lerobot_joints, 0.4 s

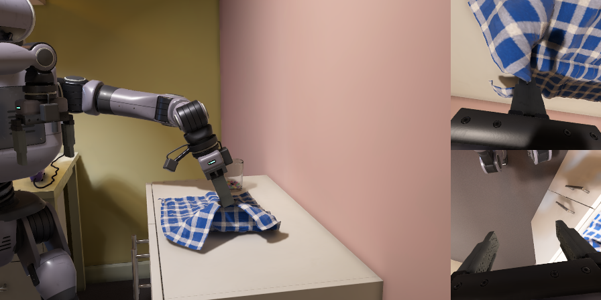R joints 108 7 -88 98 -72 91 -88, 341 23 1004, 0 0 -100, 0 100 0, 94. L joints 79 37 -76 73 -122 92 -92, 590 325 886, 22 29 -93, -81 59 -1, 2. Torso joints 328. Camera 1301 -401 1207, -69 70 -20, 72 70 -1
{"right_j1.pos": 107.9, "right_j2.pos": 6.6, "right_j3.pos": -88.0, "right_j4.pos": 98.4, "right_j5.pos": -71.8, "right_j6.pos": 91.3, "right_j7.pos": -87.7, "right_grip.pos": 100, "left_j1.pos": 78.9, "left_j2.pos": 36.8, "left_j3.pos": -76.5, "left_j4.pos": 73.1, "left_j5.pos": -121.7, "left_j6.pos": 92.4, "left_j7.pos": -92.5, "left_grip.pos": 3, "t1.pos": 327.5}

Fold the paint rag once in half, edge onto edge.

{"right_j1.pos": 107.9, "right_j2.pos": 6.6, "right_j3.pos": -88.0, "right_j4.pos": 98.4, "right_j5.pos": -71.8, "right_j6.pos": 91.3, "right_j7.pos": -87.7, "right_grip.pos": 100, "left_j1.pos": 77.1, "left_j2.pos": 54.0, "left_j3.pos": -73.0, "left_j4.pos": 93.6, "left_j5.pos": -117.3, "left_j6.pos": 94.1, "left_j7.pos": -88.9, "left_grip.pos": 0, "t1.pos": 327.5}
